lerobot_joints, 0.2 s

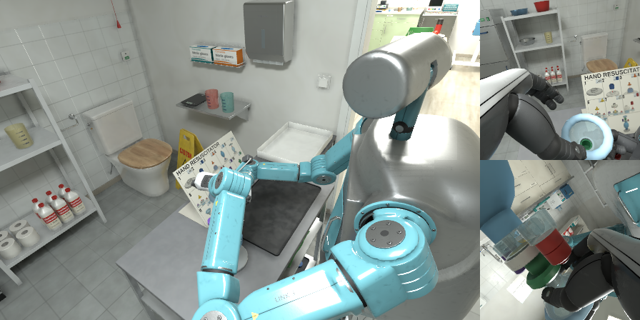R joints 28 13 -20 72 -63 81 -5, 478 -17 310, 52 83 18, -85 53 -1, 13, tips 16 28 124, 16 67 125, 6 45 63. L joints 64 35 -60 122 40 -72 87, 477 24 407, 8 -56 -82, -100 -1 -10, 69, tips 15 -5 125, 21 -89 126, 4 -89 126. Torso joints 422. Base. Camera 147 556 936, 34 -75 -57, -93 -37 -7
{"right_j1.pos": 28.3, "right_j2.pos": 12.7, "right_j3.pos": -19.9, "right_j4.pos": 72.0, "right_j5.pos": -62.8, "right_j6.pos": 80.7, "right_j7.pos": -5.5, "right_grip.pos": 14, "right_thumb_x.pos": 16.4, "right_thumb_y.pos": 27.8, "right_thumb_z.pos": 124.2, "right_index_x.pos": 15.6, "right_index_y.pos": 67.1, "right_index_z.pos": 125.2, "right_middle_x.pos": 6.4, "right_middle_y.pos": 44.7, "right_middle_z.pos": 63.1, "left_j1.pos": 64.4, "left_j2.pos": 35.1, "left_j3.pos": -59.8, "left_j4.pos": 121.9, "left_j5.pos": 40.2, "left_j6.pos": -72.1, "left_j7.pos": 86.8, "left_grip.pos": 72, "left_thumb_x.pos": 14.9, "left_thumb_y.pos": -4.9, "left_thumb_z.pos": 124.6, "left_index_x.pos": 21.1, "left_index_y.pos": -89.0, "left_index_z.pos": 125.6, "left_middle_x.pos": 3.8, "left_middle_y.pos": -88.9, "left_middle_z.pos": 125.5, "t1.pos": 422.3, "forward.pos": 0.0, "left.pos": 0.0, "turn_left.pos": 0.0}

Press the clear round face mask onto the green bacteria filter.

{"right_j1.pos": 28.3, "right_j2.pos": 12.7, "right_j3.pos": -20.0, "right_j4.pos": 71.8, "right_j5.pos": -62.8, "right_j6.pos": 80.7, "right_j7.pos": -5.6, "right_grip.pos": 16, "right_thumb_x.pos": 16.4, "right_thumb_y.pos": 25.8, "right_thumb_z.pos": 124.2, "right_index_x.pos": 16.6, "right_index_y.pos": 69.2, "right_index_z.pos": 125.2, "right_middle_x.pos": 6.4, "right_middle_y.pos": 44.7, "right_middle_z.pos": 63.1, "left_j1.pos": 63.3, "left_j2.pos": 40.5, "left_j3.pos": -58.5, "left_j4.pos": 124.4, "left_j5.pos": 42.8, "left_j6.pos": -69.8, "left_j7.pos": 85.4, "left_grip.pos": 73, "left_thumb_x.pos": 15.1, "left_thumb_y.pos": -4.3, "left_thumb_z.pos": 124.5, "left_index_x.pos": 21.0, "left_index_y.pos": -89.0, "left_index_z.pos": 125.5, "left_middle_x.pos": 3.8, "left_middle_y.pos": -89.4, "left_middle_z.pos": 125.6, "t1.pos": 423.4, "forward.pos": -0.1, "left.pos": -0.1, "turn_left.pos": 0.0}
